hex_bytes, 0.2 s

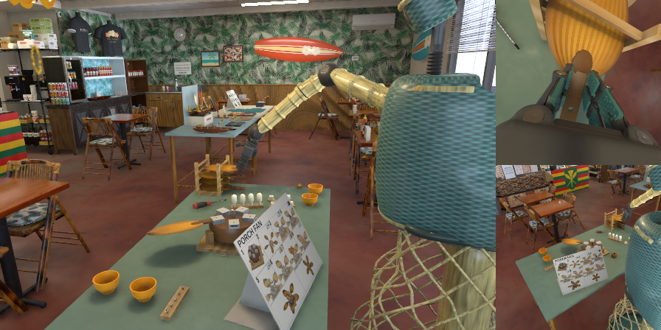R -46 568 1978, -38 89 25, 23 -17 96, 27. Base. Camera 1491, -1 27 96, 100 2 0

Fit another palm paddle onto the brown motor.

5BE8046F6800800800FF6800800800
